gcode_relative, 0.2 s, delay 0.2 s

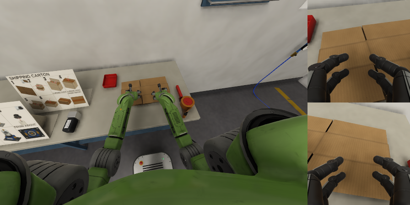R 596 -135 76, 75 2 -66, 16 -98 15, 60, tips 18 -38 147, 18 38 146, -18 37 147, -18 -37 146. L 624 65 77, 73 -14 -66, -21 -98 -2, 41, tips 18 28 147, 18 -28 147, -18 -28 147, -18 28 147. Base. Head -9 58. Camera 99 -11 754, 52 -8 -85, -16 -99 0

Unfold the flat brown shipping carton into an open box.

T1 G91 G1 X-7.0 Y8.5 Z2.7 A-5.8 B1.2 C6.1 S60.8
T2 G91 G1 X10.6 Y-18.3 Z5.0 A0.7 B1.2 C-7.9 S40.3
